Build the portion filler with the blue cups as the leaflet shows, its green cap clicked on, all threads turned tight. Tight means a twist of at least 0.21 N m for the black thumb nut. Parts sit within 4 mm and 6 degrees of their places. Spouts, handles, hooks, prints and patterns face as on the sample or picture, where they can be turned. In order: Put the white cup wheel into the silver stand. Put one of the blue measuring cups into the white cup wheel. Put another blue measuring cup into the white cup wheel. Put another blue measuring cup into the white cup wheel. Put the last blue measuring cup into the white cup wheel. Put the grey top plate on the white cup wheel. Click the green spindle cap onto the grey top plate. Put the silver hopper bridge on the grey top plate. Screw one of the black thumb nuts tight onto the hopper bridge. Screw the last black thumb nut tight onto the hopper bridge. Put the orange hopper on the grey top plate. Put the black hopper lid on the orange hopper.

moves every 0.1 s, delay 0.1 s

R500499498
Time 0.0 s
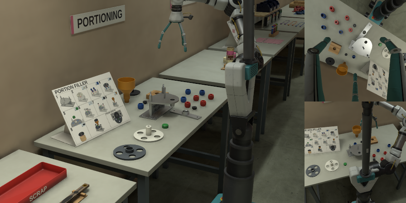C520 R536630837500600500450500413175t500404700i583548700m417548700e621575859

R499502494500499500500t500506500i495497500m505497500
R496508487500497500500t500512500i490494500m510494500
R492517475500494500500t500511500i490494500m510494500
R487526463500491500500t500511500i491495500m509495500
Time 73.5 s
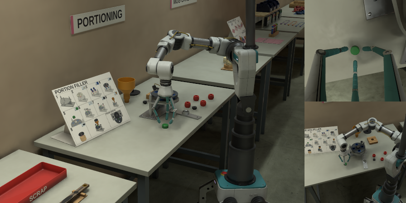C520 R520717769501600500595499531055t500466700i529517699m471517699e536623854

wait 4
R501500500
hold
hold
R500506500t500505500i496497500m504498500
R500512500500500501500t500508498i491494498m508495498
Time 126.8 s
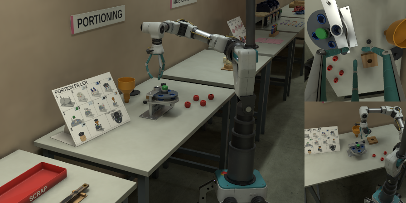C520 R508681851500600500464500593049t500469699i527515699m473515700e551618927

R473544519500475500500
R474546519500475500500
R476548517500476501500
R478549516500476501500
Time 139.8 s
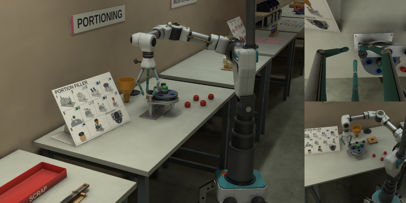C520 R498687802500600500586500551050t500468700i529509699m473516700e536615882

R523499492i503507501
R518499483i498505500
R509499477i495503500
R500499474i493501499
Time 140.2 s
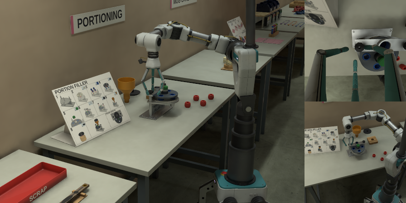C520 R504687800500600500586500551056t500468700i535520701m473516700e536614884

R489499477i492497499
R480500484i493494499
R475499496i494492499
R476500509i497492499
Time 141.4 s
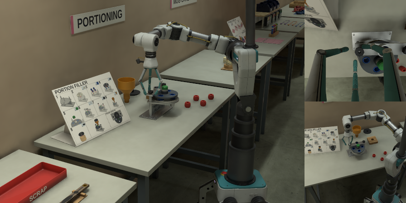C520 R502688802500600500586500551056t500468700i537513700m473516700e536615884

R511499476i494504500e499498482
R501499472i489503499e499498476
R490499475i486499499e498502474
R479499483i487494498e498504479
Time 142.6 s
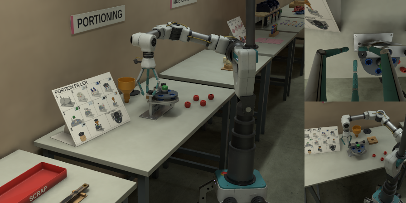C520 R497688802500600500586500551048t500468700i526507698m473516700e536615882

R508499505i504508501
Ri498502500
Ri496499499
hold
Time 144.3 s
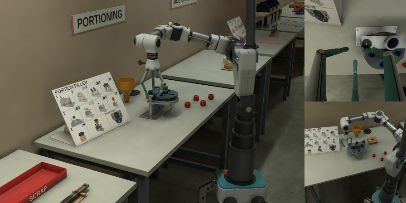C520 R502687794501600500586499551050t500468700i523520699m473516700e536615877

R479500515i503493500
R490499522i504498501
R501499525i504502501
R511499524i505505501
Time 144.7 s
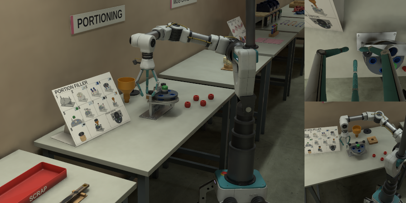C520 R496688798500600500586500551047t500468700i524510699m473516700e535616877

R516499522i504505501
R515499515i503508501
Ri501508501
R504499502i500501500
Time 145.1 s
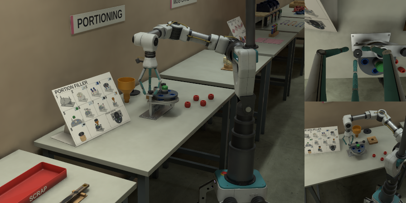C520 R500688805499600500586501551051t500468700i528516700m473516700e536615886

Ri499499500
hold
hold
R502498495
R503498490
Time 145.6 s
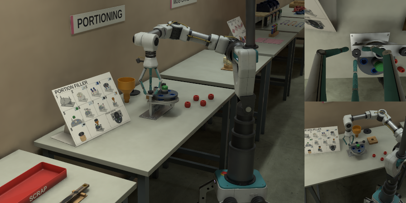C520 R500688805500600500586500551051t500468700i528516700m473516700e536615887

R509498488
R514499487
R516499484
R513499479i497498499
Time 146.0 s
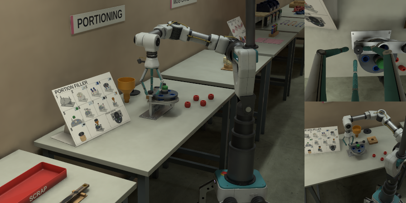C520 R502688802500600500586500551053t500468700i530517700m473516700e536615885

R505499475i495497499
R496500473
R484500480i492494499
R477500489i494492498
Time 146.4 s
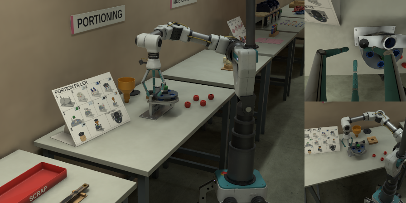C520 R504687795500600500586500551053t500468700i528521700m473516700e536614879

R475500504500500500500i498491499
R479500515i502494500
R490499523i503498501
R500499525i504502501
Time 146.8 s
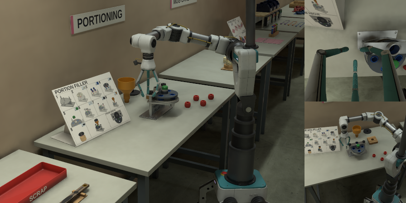C520 R496688796500600500586500551046t500468700i523511698m473516700e535616875

R511499525i505505501e504495527
R517499522i504505501
R516499515i503507501
Ri501508501
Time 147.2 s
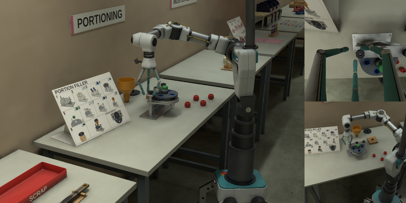C520 R499688804500600500586500551050t500468700i528513699m473516700e536615884

R504499502i500502500
hold
Ri499499500
hold
R501499500t500505500i496497500m505497500
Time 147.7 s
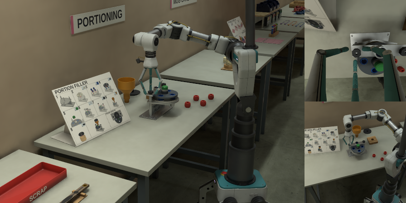C520 R500688805500600500586500551051t500468700i528516700m473516700e537614886

R501499503i496497500
R501499504500488500500t500501500i499499500m501500500
R501499503500468500500t500505498i493496498m506496498
R501499501500449500500t500502500i498499500m501499500
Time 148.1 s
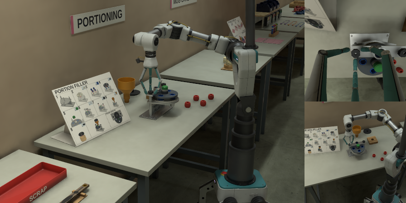C520 R500688806500600500583500556043t500472699i524514700m477514700e537614887

R501499500500437500500t500505500i494497499m506496499
R501499499500433500500t500499501i502501501m498501501
R501499500500431500500
R501499499500431500500
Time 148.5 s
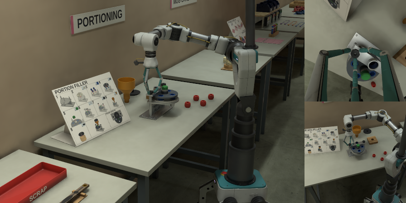C520 R500688807500600500531500595035t500476699i521512699m480511699e536617888

R501499499500431500500m499501500e498506499
R501498499500431500500
R501498499500431500500
R502500499500431500500
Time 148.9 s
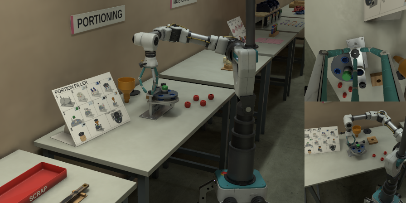C520 R500687807500600500456500590038t500475699i522513700m478513699e536619888

R501500499500431500500
R501499499500431500500
R502499499500431500500
R501499499500431500500
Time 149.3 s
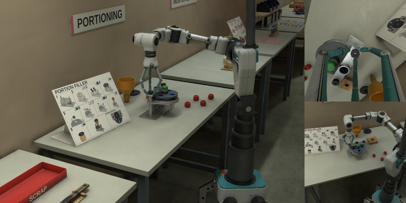C520 R500688807500600500406500535038t500475699i522513700m478513699e535621888

R501499499501431500500
R501499499500430500500
R502498499500430500500
R501499499500442499500e500502501
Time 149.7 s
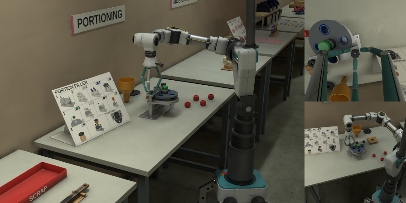C520 R500688807500600500413500451038t500475699i522513700m478513699e535624888

R501499499501463500500
hold
hold
R501499499500498500500
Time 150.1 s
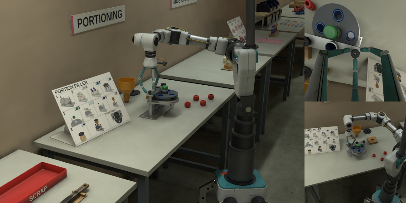C520 R500688807500600501433500426038t500475699i522513700m478513699e535623888

R501499500
hold
hold
Rt500503500i497499500m502499500
Rt500505500i496498500m504498500
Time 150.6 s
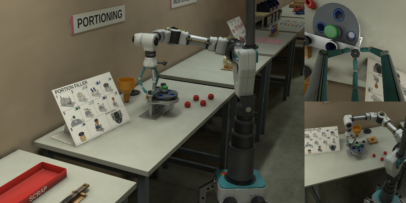C520 R500688807500600500434500425038t500475699i522513700m478513699e535623888

Rt500505500i496497500m504498500
Rt500505500i496497500m504498500
Rt500501500i496497500m504498500
Ri499500500m500499500
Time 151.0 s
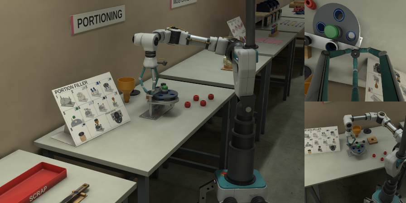C520 R500688807500600500434500425028t500479700i518510700m482510700e535623888

Rt500514496i484491494m516491494
Rt500527490i468482485m531482486
R501499499500504500500t500536484i456475476m543476477
R501499498500524500500
R501498498500546500500t500533486i457474476
R501498498500564501500
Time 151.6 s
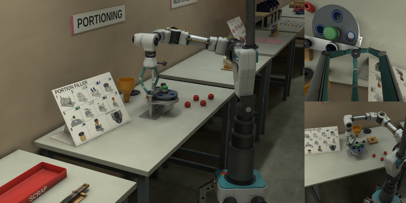C520 R500688807500600500425501434023t500483698i517510699m484509699e535624888

R501498498500571501500
R501498498500565501500
R500498498500555500500
R500498498500547500500
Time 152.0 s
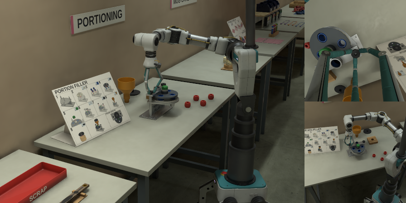C520 R500688807500600500400500500023t500483698i517509699m485509699e535623888

R500498498500543500500
R500498498500542500500
R500498499500542500500i456474475m542478477
R500498499500541500500e501495500
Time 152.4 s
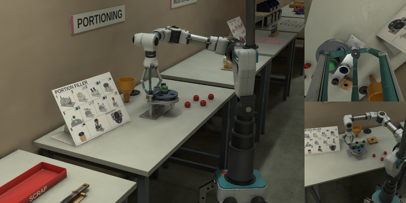C520 R500688807501600500411500546023t500483698i517509699m485509699e535622888

R500498499500541501500
R500498499501541501500
R500498499501542501500
R500498499500542500500
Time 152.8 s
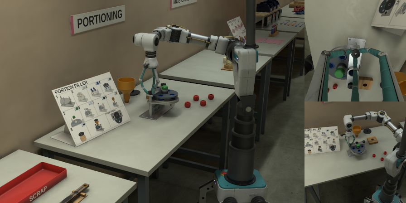C520 R500688807500600500440500580023t500483698i517509699m485509699e535620888

R500498500500542500500
R500498500500541500500
R500498500500541500500
R500498500500541501500
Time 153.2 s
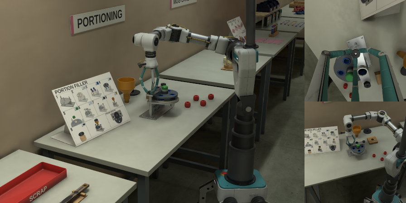C520 R500688806501600500482500598023t500483698i517509699m485509699e535619888

R500498500500541501500
R500498500500541501500e501494500
R500498501500541500500m542479477
R500498501500541500500
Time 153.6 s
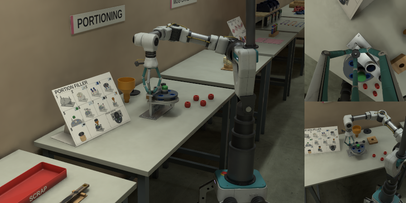C520 R500688806500600500527500596023t500483698i517509699m485509699e536618888

R501498501500542500500
R501498501501542500500
R501498501501541500500
R501498501501541500500
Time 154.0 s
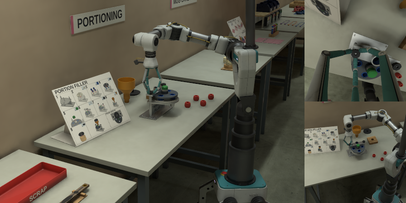C520 R500688806500600500567500575023t500483698i517509699m485509699e536616888

R501498501500541501500
R502498501500541501500t500532487i456476476
R502498501500541501500e502493500
R502498501500541500500
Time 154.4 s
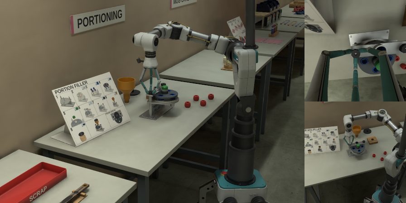C520 R500688806500600500594500533023t500483698i518509699m486510698e537614888

R502498501500541500500
R502498501500542500500i454477475m540477478
R502498501501542500500
R502498502501542500500t501532487i452480475m537475479
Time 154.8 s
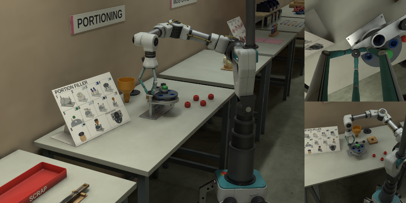C520 R500688806500600500600500494024t500483698i519506699m488512698e537613888

R503498500500541500500t501532487i451482475m537471478
R503498500500541500500t501531487i451486476m536468478
R503498500500541500500t501531487i450489476m533465478
R503498499500541500500t501531487i450493476m531462478
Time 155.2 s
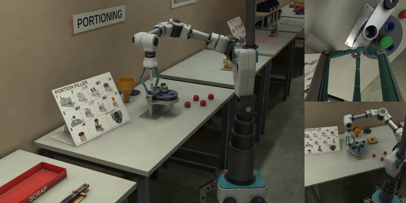C520 R500688807500600500587500451023t500484698i518500698m491517698e538611888

R503498499500541500500t501530488i449495476m529459478e502492496
R503498498500541500500t501530488i449497476m528458478
R503498498500540500500t501530488i448498476m528456477
R501499499500497500500t501531488i447500476m527454477
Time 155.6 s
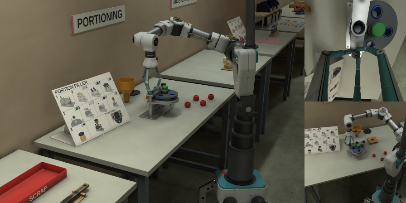C520 R500688807500600500557500418023t500484698i518499698m492518698e538609887

R501499498500485500500t501531488i447502476m525452477
Rt502530487i446505476m523449476
Rt502531488i446505476m524449476
Rt502531487m525449475
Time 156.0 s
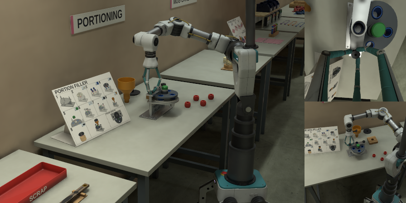C520 R500688807500600500563500422023t500484698i517500698m490517698e538609887

Rt502531487
R501499498500506500500t502531487
R501499498500512500500t502531487
R501499498500518500500t502531487
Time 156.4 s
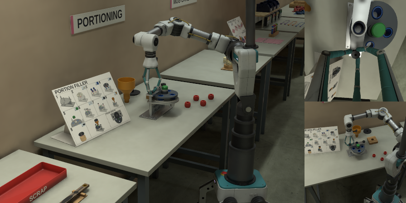C520 R500688807500600500561500421023t500484698i517500698m490517698e538609887

R501499498500521500500t502531487
R501499498500522500500t502531487
R502499499500496500500t502530488
Rt502530488
